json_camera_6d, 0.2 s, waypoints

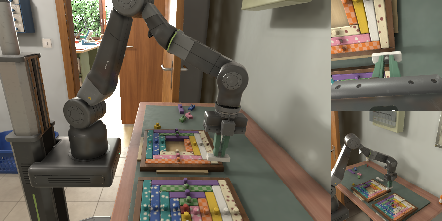R 160 123 638, -6 93 36, 100 6 2, 10. Base. Camera 427, 4 -93 -36
{"arm": {"position": [0.160, 0.123, 0.638], "rotation": [-0.002, -0.363, 0.932, 0.998, 0.059, 0.025], "gripper": 0.010}, "base": [0.000, 0.000, 0.000]}

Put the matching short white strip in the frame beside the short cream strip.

{"arm": {"position": [0.122, 0.107, 0.664], "rotation": [-0.010, -0.362, 0.932, 0.995, 0.086, 0.044], "gripper": 0.008}, "base": [0.000, 0.000, 0.000]}
